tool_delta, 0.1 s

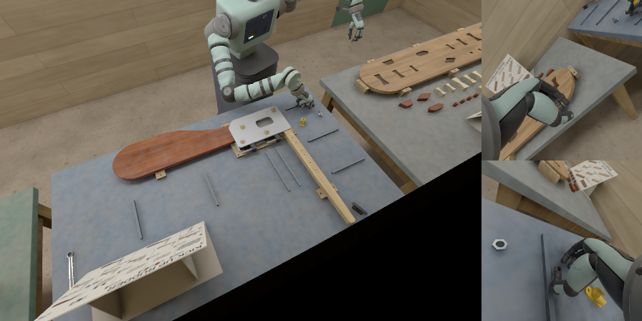R 299 844 817, -1 100 0, 96 1 -30, 11, tips 14 23 90, 14 56 92, 6 37 62. L 572 694 1166, 0 100 -1, -46 1 89, 12, tips 13 -27 104, 18 -52 105, 3 -52 105. Base. Camera 845, -2 85 52, 100 3 0

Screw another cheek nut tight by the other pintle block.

R500500507500500500501t501500500i500500500m500500500 L500500500500500500501t500500500i500500500m500500500
